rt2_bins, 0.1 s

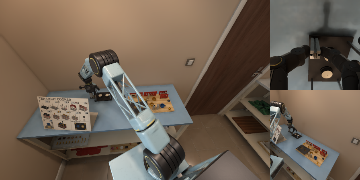R 851 211 960, 4 -1 -100, 92 -38 4, 14, tips 0 -20 176, 30 96 176, 0 18 178, -30 95 176. Base. Camera 13 166 1758, 63 -33 -70, -46 -89 0

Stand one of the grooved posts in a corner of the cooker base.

0 128 128 128 128 128 128 254 128 128 128 128 128 128 128 128 128 128 128 128 128 128 128
